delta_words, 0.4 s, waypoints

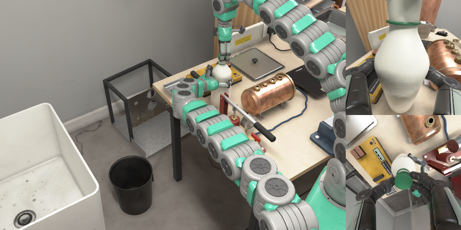R 174 920 1361, 0 100 0, 9 0 -100, 27, tips 0 -24 145, 12 20 146, -12 21 146. L 180 1035 1364, 65 28 70, 73 1 -68, 72, tips 0 42 145, 12 -46 146, -12 -48 147. Camera 1176, -3 68 74, 100 4 0

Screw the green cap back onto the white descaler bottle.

R down 7 close 15t500526489i500478491m500480492 L down 2 tipaway 0 close 15t500458487i500536493m500537494
